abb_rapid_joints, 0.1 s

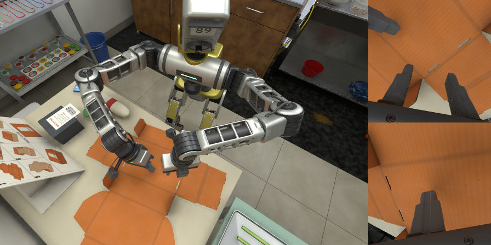R joints 98 24 -93 81 -67 68 -127, 501 3 39, -1 48 -88, 2 -88 -48, 0. L joints 121 29 -109 87 -62 81 -92, 486 102 105, 8 -12 -99, -55 82 -14, 47. Torso joints 222. Base. Camera 642 175 728, -48 -17 -86, -38 93 3
T_ROB_R: MoveAbsJ [97.7,24.2,-92.5,80.9,-66.5,68.4,-127.3], vmax, fine, tool0;
T_ROB_R: g_MoveTo 0.0;
T_ROB_L: MoveAbsJ [121.2,28.5,-109.2,87.2,-62.4,80.5,-92.3], vmax, fine, tool0;
T_ROB_L: g_MoveTo 47.3;
Set_torso [221.8];
Set_base [0.0,0.0,0.0];

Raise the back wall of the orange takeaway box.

T_ROB_R: MoveAbsJ [96.4,22.7,-93.1,82.9,-67.8,65.2,-124.5], vmax, fine, tool0;
T_ROB_L: MoveAbsJ [124.8,29.8,-111.7,93.4,-60.8,79.5,-80.1], vmax, fine, tool0;
T_ROB_L: g_MoveTo 58.3;
